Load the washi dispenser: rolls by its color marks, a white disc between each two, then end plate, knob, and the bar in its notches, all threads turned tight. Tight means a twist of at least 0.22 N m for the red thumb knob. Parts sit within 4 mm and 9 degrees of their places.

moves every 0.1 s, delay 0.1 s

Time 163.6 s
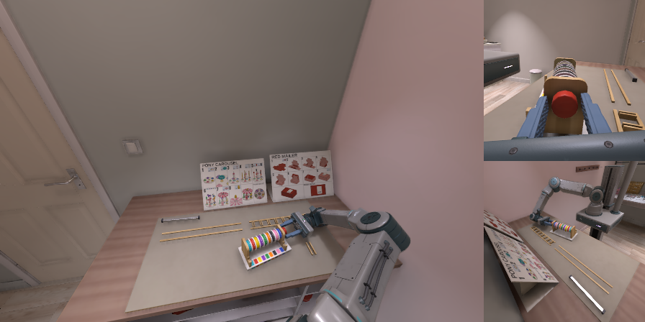C530 R550659368407500462463475590042e606601325

R501500500551500521500
R499500501551500521500e514526483
R499500500550500522500
R500500499550500522500
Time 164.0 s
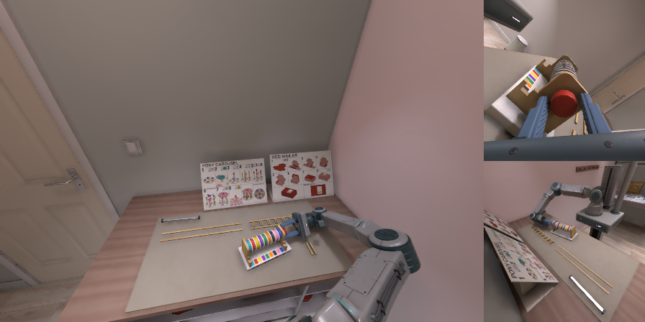C530 R550659368407501462481413545042e613611317

R500500500550500521500e509531483
R500500501547500520500
R500500500532500514500
R500500500515500506500
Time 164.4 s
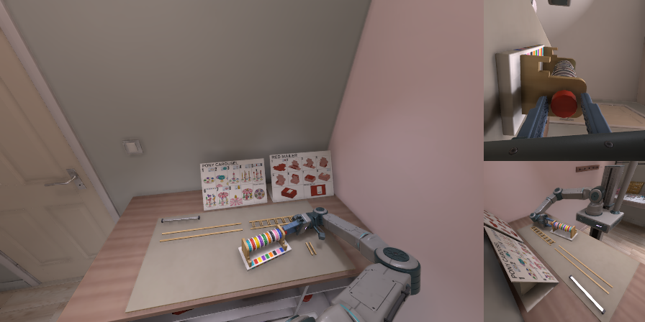C530 R550659368407500462509403478042e616625311

hold
hold
hold
R500500500500500500489
hold
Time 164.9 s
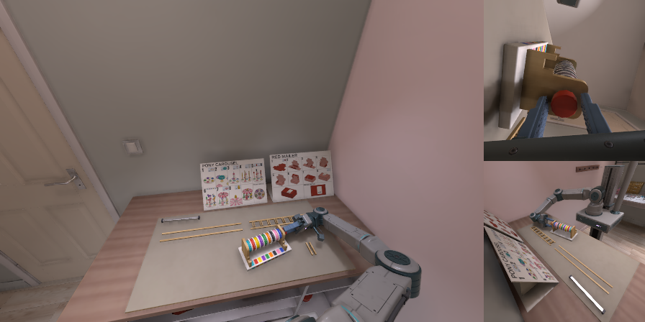C530 R550659368407500462511405471042e617627310

hold
R500500500499500500497
R500500500489500496500
R500500500470500488500
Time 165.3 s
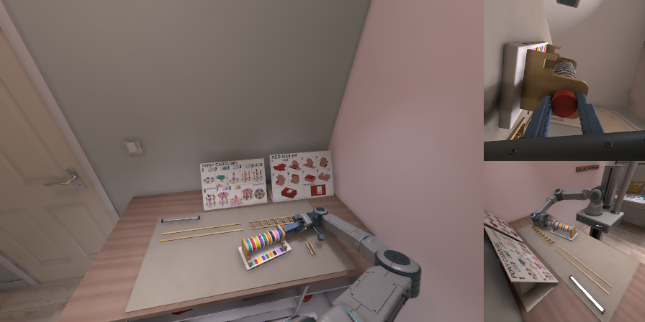C530 R550659368407500462511404473032e617627310

R500500500456500482496e495472511
R500500500451500479508
R499500500451500479500e491473514
R499500500451500480500
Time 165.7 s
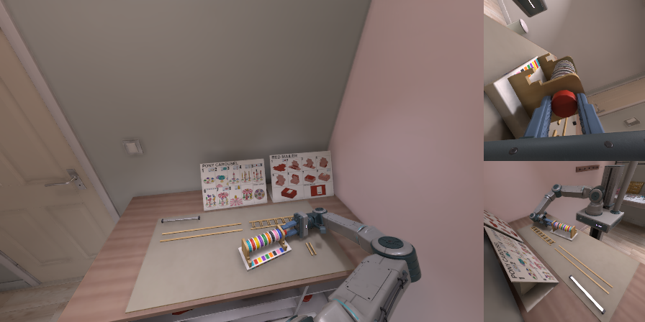C530 R550659368407500462485407535032e614616315

R499500500451500479500
R500500500451500479500
R500500500451500479500e484476516
R500500500451500479500
